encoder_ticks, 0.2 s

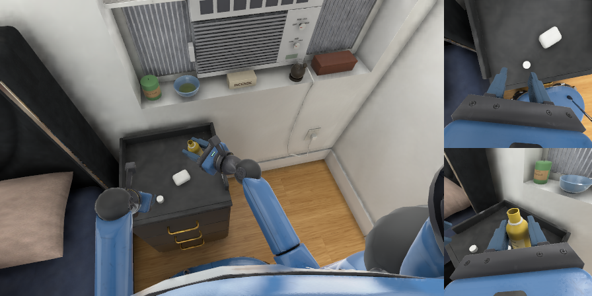R joints -13 -9 109 45 -40 123, 533 -8 744, 72 63 -30, 69 -70 17, 40. L joints -8 -15 129 0 -89 166, 417 166 684, 41 -6 -91, -36 -93 -10, 46. Torso joints 491. Camera 98 -15 1403, 53 -12 -84, -22 -98 0
1901,1949,3290,2563,1598,3443,40,1955,1876,3511,2050,1038,3936,46,491

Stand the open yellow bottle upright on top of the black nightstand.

1856,1880,3282,2691,1681,3368,31,1954,1876,3510,2049,1039,3937,46,491
